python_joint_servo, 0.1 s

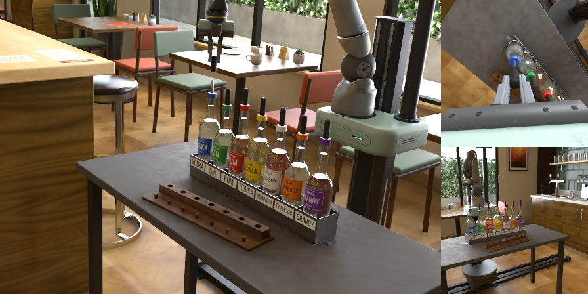R joints 31 18 4 97 -1 65 -79, 480 -229 411, 0 0 -100, -79 61 0, 16. Torso joints 588. Base. Camera 1641 1233 749, -60 -73 -32, -78 62 6
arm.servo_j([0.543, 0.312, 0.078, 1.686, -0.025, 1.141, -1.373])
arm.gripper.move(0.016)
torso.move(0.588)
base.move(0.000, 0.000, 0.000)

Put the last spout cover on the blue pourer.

arm.servo_j([0.542, 0.317, 0.077, 1.704, -0.028, 1.120, -1.372])
arm.gripper.move(0.000)
